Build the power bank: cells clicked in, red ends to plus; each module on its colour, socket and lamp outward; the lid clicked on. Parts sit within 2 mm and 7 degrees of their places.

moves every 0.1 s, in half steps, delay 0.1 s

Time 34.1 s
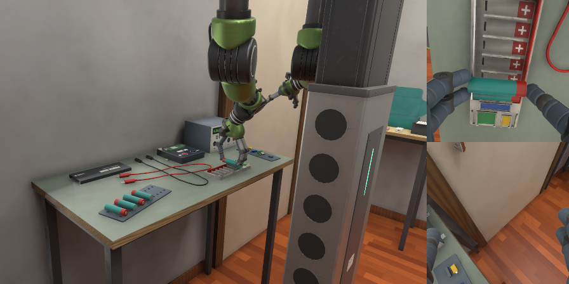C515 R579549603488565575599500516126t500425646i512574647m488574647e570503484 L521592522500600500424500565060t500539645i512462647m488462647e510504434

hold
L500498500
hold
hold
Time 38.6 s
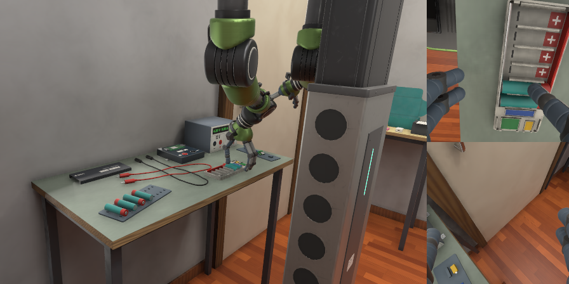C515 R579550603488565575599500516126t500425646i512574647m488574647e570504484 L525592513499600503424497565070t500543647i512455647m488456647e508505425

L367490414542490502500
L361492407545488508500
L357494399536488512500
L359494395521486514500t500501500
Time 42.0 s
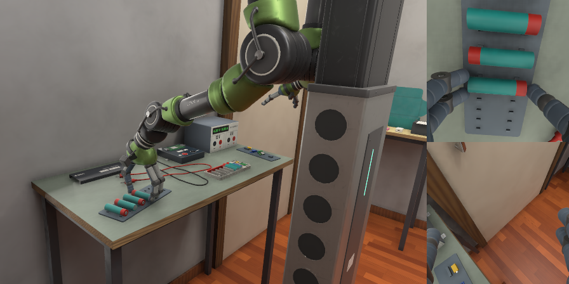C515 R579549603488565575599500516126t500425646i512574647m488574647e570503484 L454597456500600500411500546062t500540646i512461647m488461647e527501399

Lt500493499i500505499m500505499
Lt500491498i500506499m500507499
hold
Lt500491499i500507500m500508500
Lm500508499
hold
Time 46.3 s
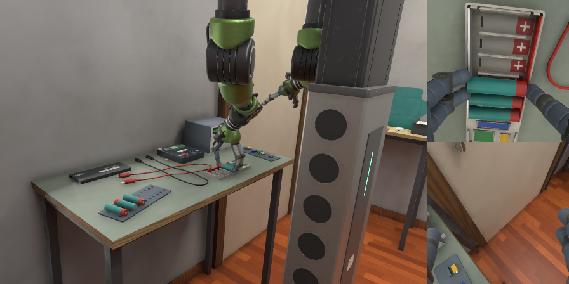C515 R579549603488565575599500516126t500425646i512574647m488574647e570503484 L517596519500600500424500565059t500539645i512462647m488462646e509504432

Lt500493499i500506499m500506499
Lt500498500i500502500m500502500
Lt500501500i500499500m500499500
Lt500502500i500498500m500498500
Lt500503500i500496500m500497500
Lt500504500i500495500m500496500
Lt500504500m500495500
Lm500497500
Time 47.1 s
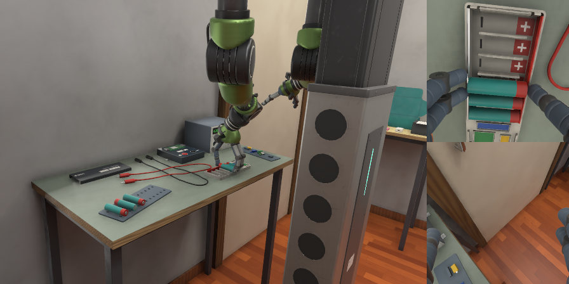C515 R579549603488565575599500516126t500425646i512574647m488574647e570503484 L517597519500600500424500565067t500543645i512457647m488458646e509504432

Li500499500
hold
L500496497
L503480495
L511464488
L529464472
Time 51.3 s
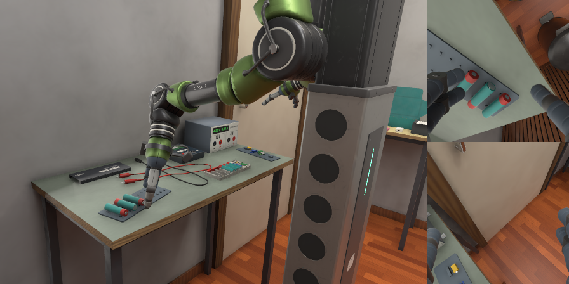C515 R579549603488565575599500516126t500425646i512574647m488574647e570503484 L463587432482598507517510402073t500546645i512455647m488455646e533499397

L486494355497406464500
L497494346500404472500
L509494336501402482500
L520494330500402490500
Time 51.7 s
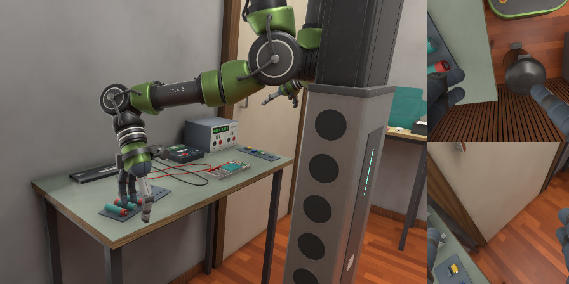C515 R579549603488565575599500516126t500425646i512574647m488574647e570503484 L460587414500600501559501419073t500546645i512455647m488455646e529502416

L532494326496402498500
L542494325493406503500
L547494329491408505500
L549494337491414505500
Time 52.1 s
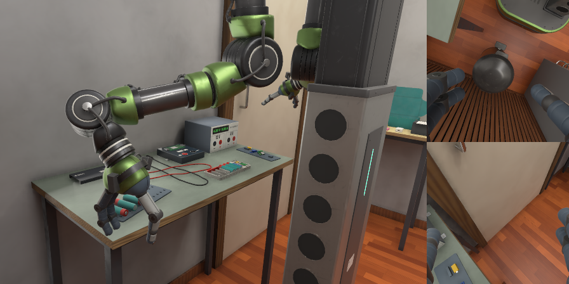C515 R579549603488565575599500516126t500425646i512574647m488574647e570503484 L463586387504600504592498461073t500546645i512455647m488455646e519504425

L545494361493428503500
L536494392494446502500
L523496430496466501500
hold
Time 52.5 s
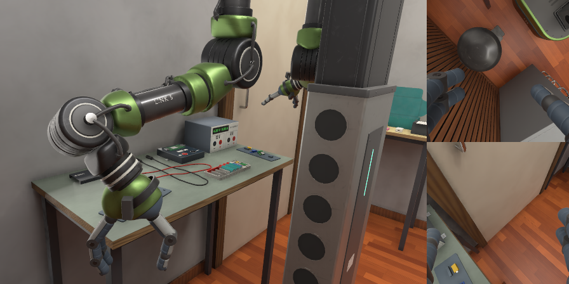C515 R579549603488565575599500516126t500425646i512574647m488574647e570503484 L471585361500600501600500509073t500546645i512455647m488455646e508505421

hold
hold
L502500499499500498500
hold
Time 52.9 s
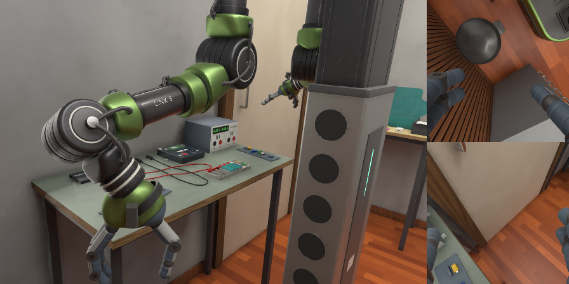C515 R579549603488565576599500516126t500425646i512574647m488574647e570503484 L472585357500600500599500516073t500546645i512455647m488455646e506505419

hold
B501498493
B503495481
B505491467
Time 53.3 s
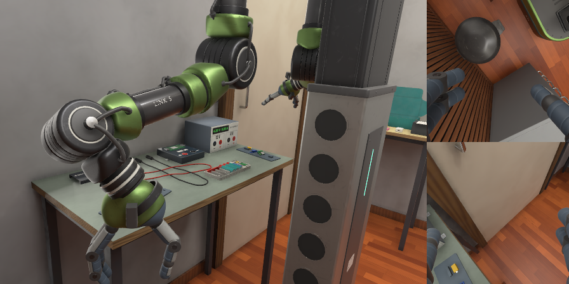C515 R580549603489564576599500515126t500425646i512574647m488574647e570503485 L472585357500600500599500515073t500546645i512455647m488455646e506505420

L501496504 B507487455
B508483444
B509481435
B510479428
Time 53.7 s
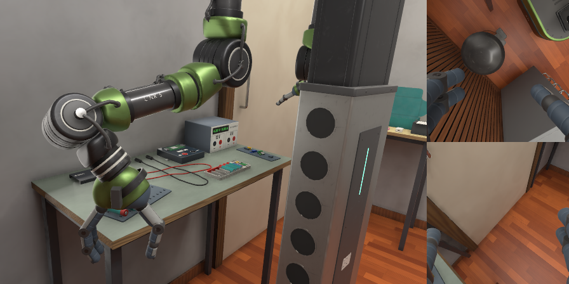C515 R600549604498564576600499503126t500425646i512574647m488574647e576503488 L463585374500600500600500503073t500546645i512455647m488455646e505505432

B510478424
B510477422
B510478422
B510479425
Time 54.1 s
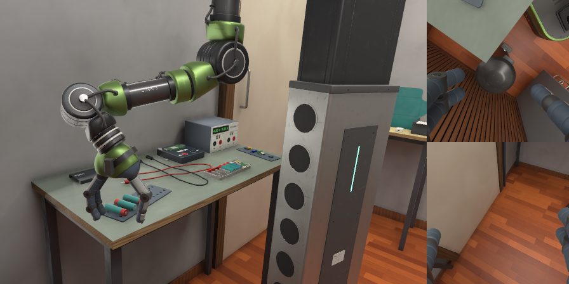C515 R637549601515565575598500481126t500425646i512574647m488574647e588503492 L453585406500600500598500481073t500546645i512455647m488455646e506505453

B509481432
B508483441
B507486450
B506489462
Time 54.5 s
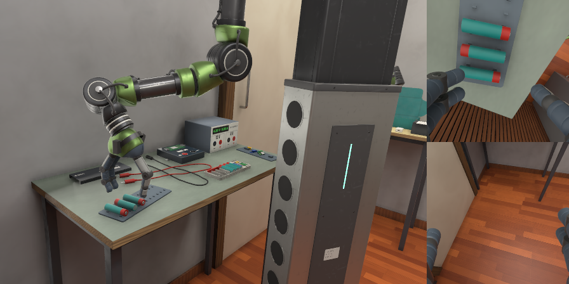C515 R669549590529565570592500462126t500425646i512574647m488574647e599503494 L449585436500600499593500462073t500546645i512455647m488455646e511505471

B504493475
B502497489
hold
hold
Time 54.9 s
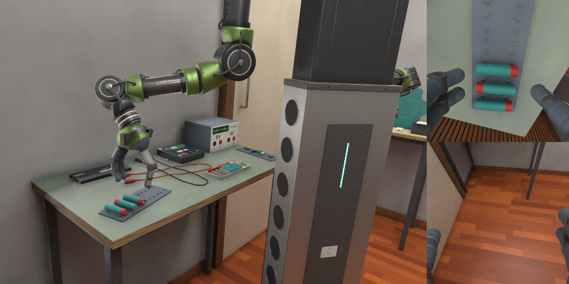C515 R681550584535565568589500455126t500425646i512574647m488574647e604503494 L450585449500600499589500455073t500546645i512455647m488455646e514505479

hold
hold
hold
hold
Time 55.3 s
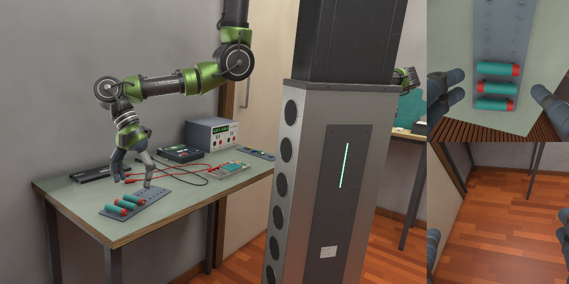C515 R680549584535564568589500455126t500425646i512574647m488574647e604503494 L449585448500600500589500455073t500546645i512455647m488455646e514505478

E506501
E527506
E558513
E593520
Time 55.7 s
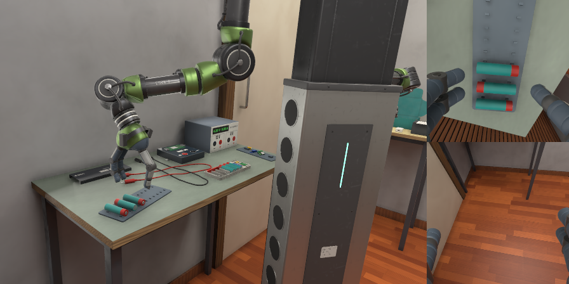C515 R681549584535565568589500455126t500425646i512574647m488574647e604503494 L450585448500600500589500455073t500546645i512455647m488455646e514505479

E622526
E639530
E641531
E628528
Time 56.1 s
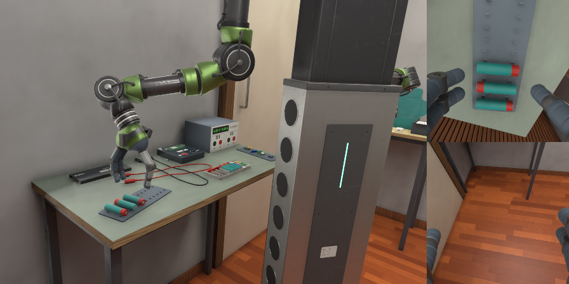C515 R681549584535565568589500455126t500425646i512574647m488574647e604503494 L450585448500600500589500455073t500546645i512455647m488455646e514505479

E602522
E566514
hold
hold
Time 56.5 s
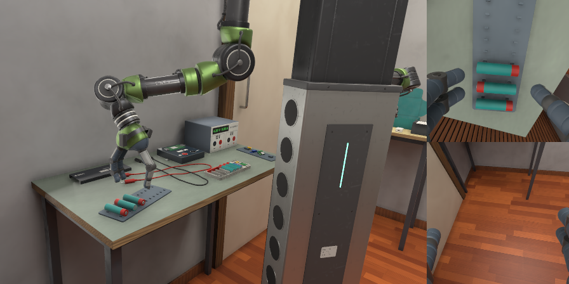C515 R681549584535565568589500455126t500425646i512574647m488574647e604503494 L450585448500600500589500455073t500546645i512455647m488455646e514505479

hold
hold
hold
hold
L500518500
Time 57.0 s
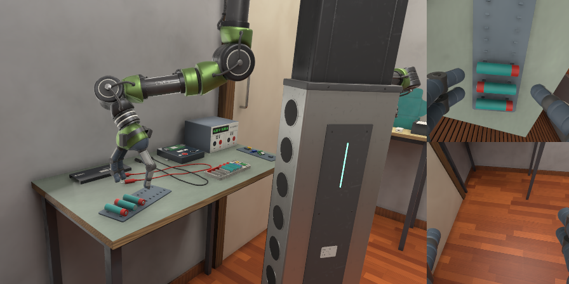C515 R681549584535565568589500455126t500425646i512574647m488574647e604503494 L450585448500600500589500455073t500546645i512455647m488455646e514505479

L503538501
L503554503
L503562503
L501554504
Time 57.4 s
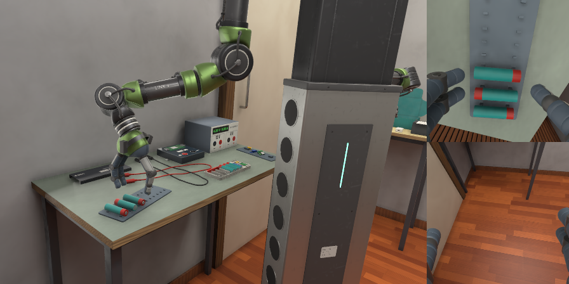C515 R681549584535565568589500455126t500425646i512574647m488574647e604503494 L450590449500600500589500455073t500546645i512455647m488455646e512505478

L501542502
L500526500
hold
hold
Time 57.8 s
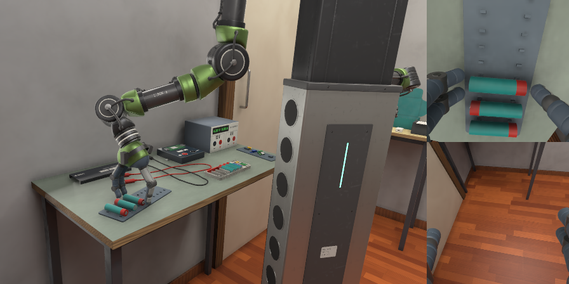C515 R681549584535565568589500455126t500425646i512574647m488574647e604503494 L450597449500600500589500455073t500546645i512455647m488455646e510505477

L502500499
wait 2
Lt500495500i500505500m500505500
hold
Lt500495500m500505500
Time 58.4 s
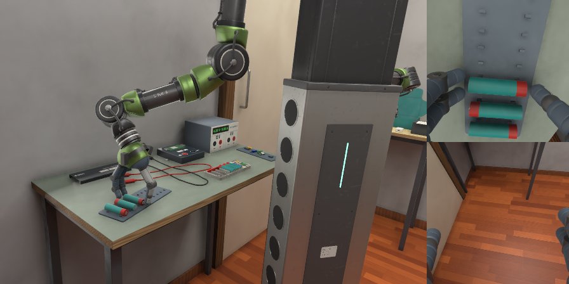C515 R681549584535565568589500455126t500425646i512574647m488574647e604503494 L450597449500600500589500455070t500544645i512457647m488457646e510505477

Lt500495500i500505500m500505500
Lt500495500i500505500m500505500
Lt500497500i500502500m500502500
Lt500494499i500504499m500504499
Lt500491499i500506499m500507499
hold
Lt500490499i500507499m500508499
hold
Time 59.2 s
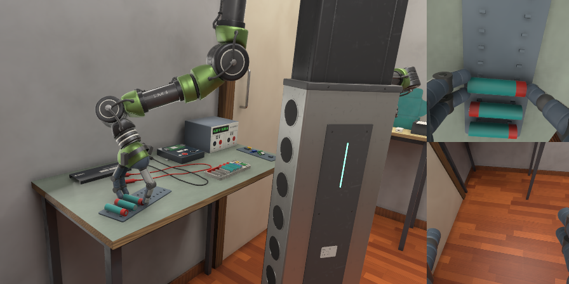C515 R681549584535565568589500455126t500425646i512574647m488574647e604503494 L450597449500600500589500455059t500538645i512462646m488461646e510505477

Lt500491499
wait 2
L501476504500504500500
L502456512501510502500
L506452540499530504500
L515466573498554507500
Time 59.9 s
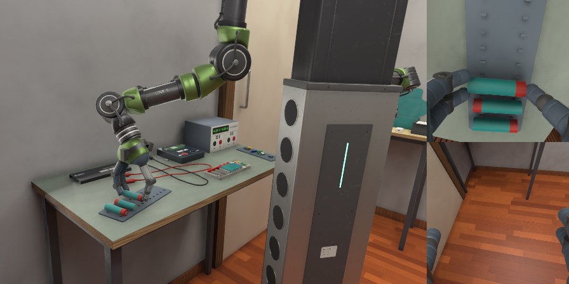C515 R681549584535564568589500455126t500425646i512574647m488574647e604503494 L450595449500600500588500453059t500538645i512462646m488461646e511505478

L524484614494584514500
L531494641493608519500
L539498655493626519500
L544500658495636512500
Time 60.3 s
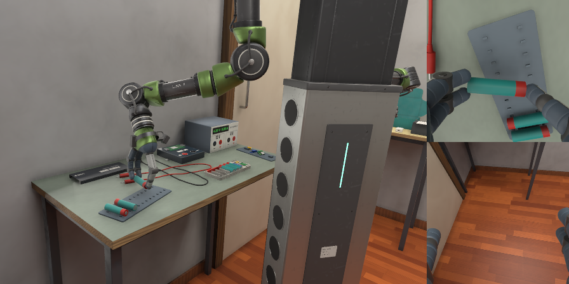C515 R681549584535565568589500455126t500425646i512574647m488574647e604503494 L452591464494600498565503424059t500538645i512462646m488461646e525504478

L549500652497638497500
L552502643496638480500
L558502628492638469500
L565502618490638461500
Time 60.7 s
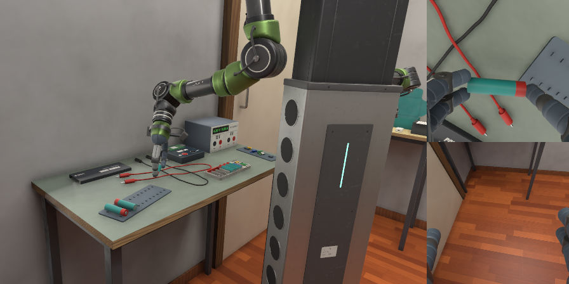C515 R681549584535565568589500455126t500425646i512574647m488574647e604503494 L461591491494600501488500401059t500538645i512462646m488461646e533502466

L577502603488638464500
L590500591490638468500
L605500571498640480500
L617500557505640488500
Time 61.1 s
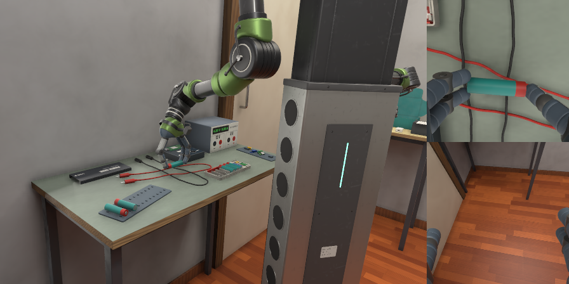C515 R681549584535565568589500455126t500425646i512574647m488574647e604503494 L473591507511599491424503435059t500538645i512462646m488461646e527502459

L622500539514634498500
L624500525520626502500
L622502513520618504500
L620504508520610502500
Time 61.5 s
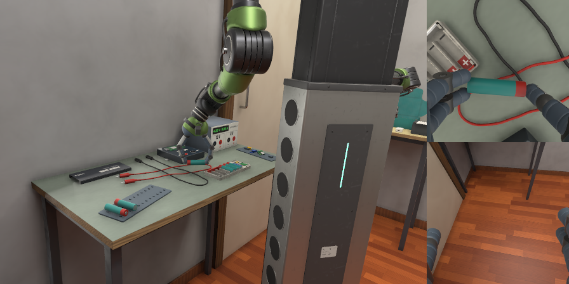C515 R681549584535565568589500455126t500425646i512574647m488574647e604503494 L492591514505599490400505502059t500538645i512462646m488461646e519499444

L614504503517602501500
L601504501515588500500
L582502499510572499500
L554502499508546498500
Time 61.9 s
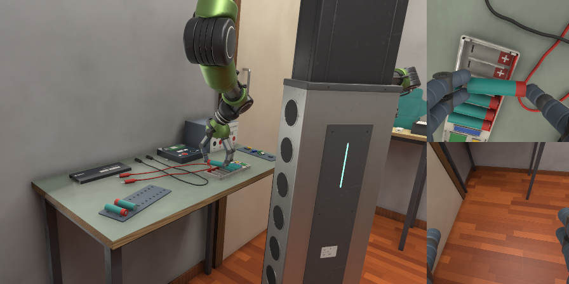C515 R681549584535564568589500455126t500425646i512574647m488574647e604503494 L507591515500600497413501549059t500538645i512462646m488461646e497494437

L529502499503524497500
hold
hold
hold
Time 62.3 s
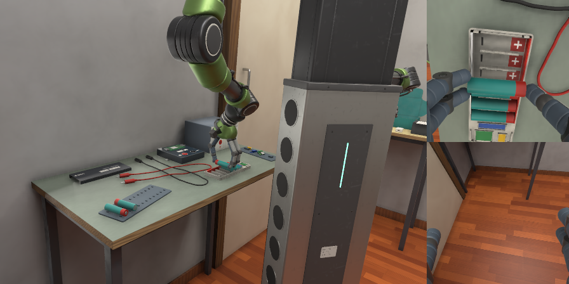C515 R681549584535565568589500455126t500425646i512574647m488574647e604503494 L514592515500600500424500565059t500538645i512462646m488461646e489494439

hold
L499510498
L497520497500502500500
L497526497
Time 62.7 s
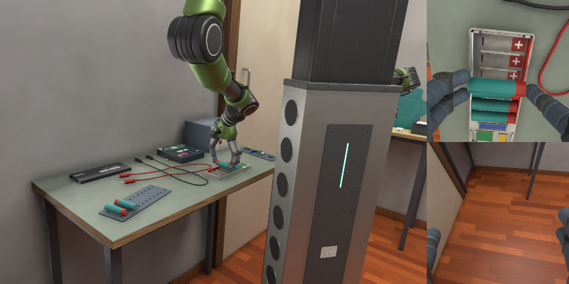C515 R681549584535565568589500455126t500425646i512574647m488574647e604503494 L514593515501600500424500565059t500538645i512462646m488461646e489494439

L497526499
L499518498
hold
hold
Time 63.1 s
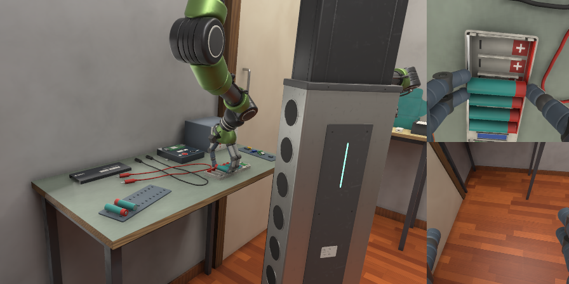C515 R681549584535565568589500455126t500425646i512574647m488574647e604503494 L513596515501600500425500566059t500538645i512462646m488461646e490494440

hold
Lt500493499i500505500m500506500
Lt500498500i500502500m500502500
Lt500501500i500499500m500499500
Lt500502500i500498500m500498500
Lt500503500i500496500m500496500
Lt500504500i500495500m500495500
Lt500505500m500496500
Lt500503500m500498500
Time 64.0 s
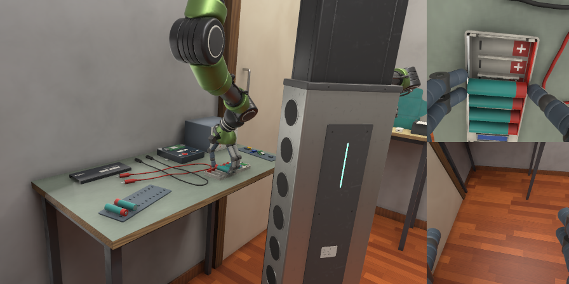C515 R681549584535565568589500455126t500425646i512574647m488574647e604503494 L513597515501600500425500566068t500543645i512458646m488457646e490494440

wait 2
L502496499
L505480496
L512464490
L530464476
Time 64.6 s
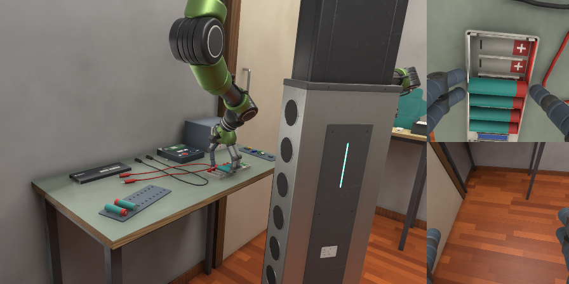C515 R681549584535565568589500455126t500425646i512574647m488574647e604503494 L514596515501600500425500566071t500545645i512457646m488456646e489494440

L547476462
L549498461
L538514467
L523526480
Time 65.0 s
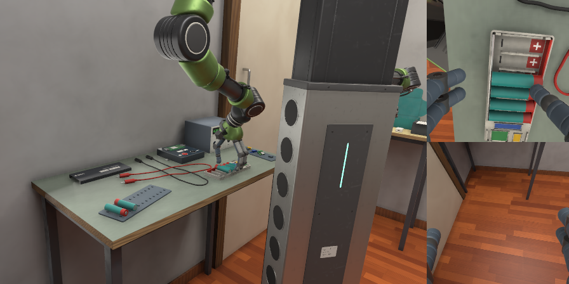C515 R681549584535564568589500455126t500425646i512574647m488574647e604503494 L519592510500600500425500566071t500545645i512457646m488456646e479493446

L513530489
L506534494
L503534497
L501530497497500499500t500497501
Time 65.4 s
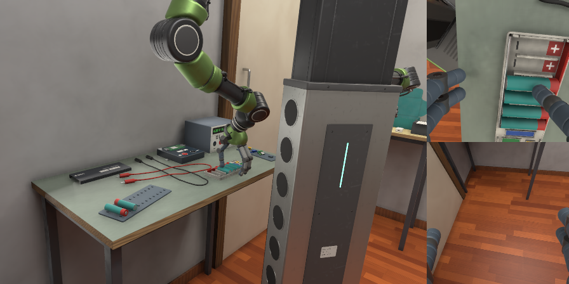C515 R681549584535565568589500455126t500425646i512574647m488574647e604503494 L522595508500600501425499566074t500548645i512457646m488456646e477494452

Lt500496502
L499526498
Lt500495502
Lt500495502
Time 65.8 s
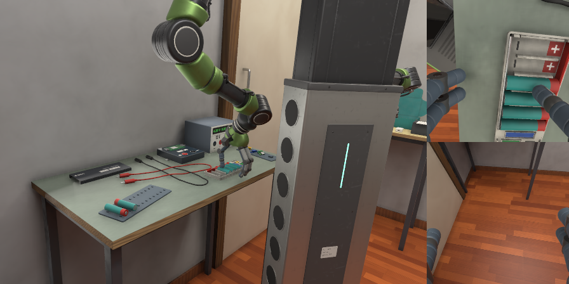C515 R681549584535564568589500455126t500425646i512574647m488574647e604503494 L522596508496600504424495565074t500547644i512457646m488456646e476495455

Lt500495502
L501520496t500496503i500498500m500499500
L499500496491500490500
L491478499491494490500
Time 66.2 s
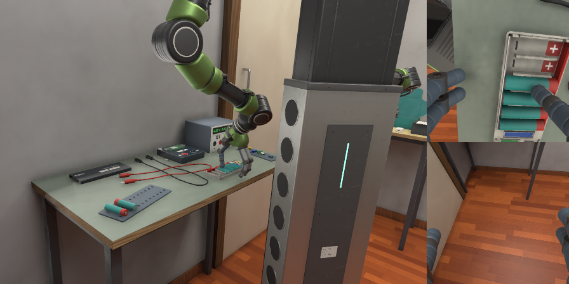C515 R681549584535564568589500455126t500425646i512574647m488574647e604503494 L522596508496600504424494565073t500546645i512456646m488456646e476495455

L464470507491474490500t500496502
L435468514491452492500
L411476518494436496500t500502499
L403486519495428497500t500503498
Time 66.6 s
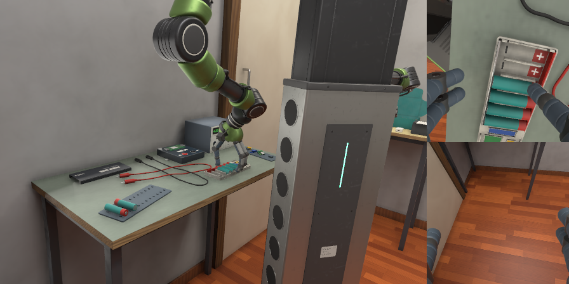C515 R680549584535565568589499455126t500425646i512574647m488574647e604504494 L516592510500600499415500553070t500543647i512455646m488456646e480494446

L401494519496426499500
L395498519494420500500t500502499
L390500518494416500500
L383500516494410500500
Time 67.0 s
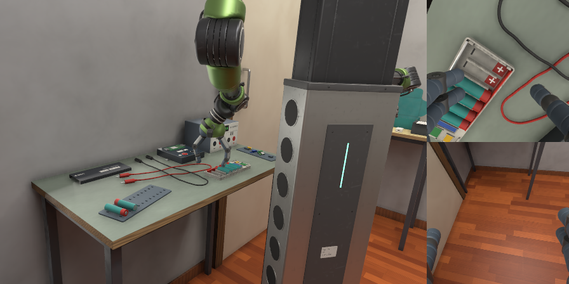C515 R681549584535564568589500455126t500425646i512574647m488574647e604503494 L501591512502600497401503515073t500546645i512455646m488456646e503495436

L372498507496396501500
L361498498497380503500
L358498476503366510500
L366498457509360514500
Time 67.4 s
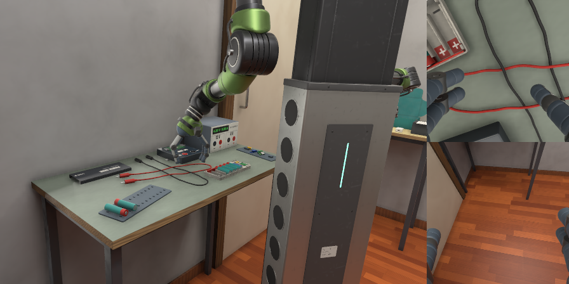C515 R681549584535565568589500455126t500425646i512574647m488574647e604503494 L481590514505600497409503459073t500546645i512455646m488456646e522499447

L383498430514360523500
L401498408517362528500
L420498383518364530500
L436498361515368529500
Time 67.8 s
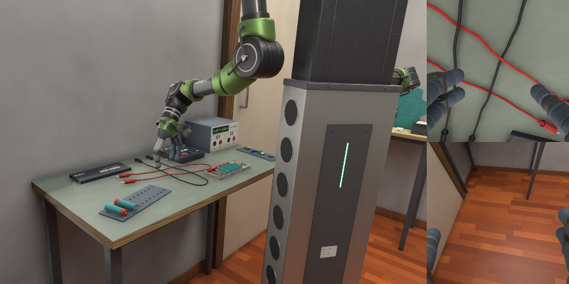C515 R681549584535565568589500455126t500425646i512574647m488574647e604503494 L464590506496600504453502412074t500546645i512455646m488456646e529502460

L450496344509372520500
L460496334505378509500
L464496329502384493500
L465498326502388480500
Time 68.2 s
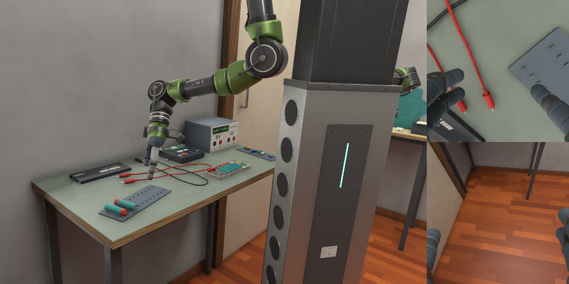C515 R681549584535565568589500455126t500425646i512574647m488574647e604503494 L454590480481598503527508404074t500546645i512455646m488455646e536502469

L463498327504394473500
L465498331508400472500
L469496352507416477500
L477496381505434484500
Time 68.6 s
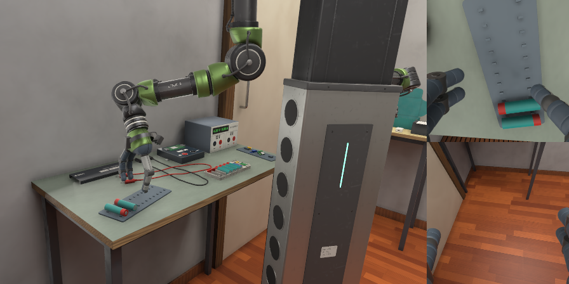C515 R681549584535565568589500455126t500425646i512574647m488574647e604503494 L449590454494600499575504434074t500546645i512455646m488455646e522505479

L486496423501458491500
hold
L498498486499490498500
hold
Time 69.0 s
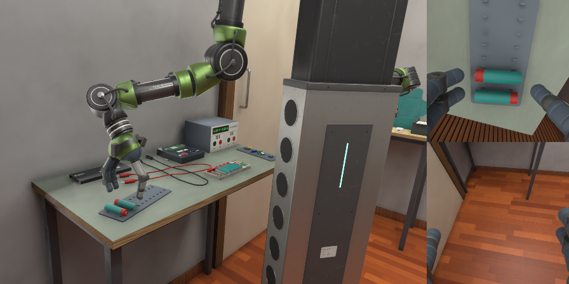C515 R680549584535564568589500455126t500425646i512574647m488574647e604503494 L446589442499600500588501453074t500546645i512455646m488455646e508505477

hold
hold
hold
hold
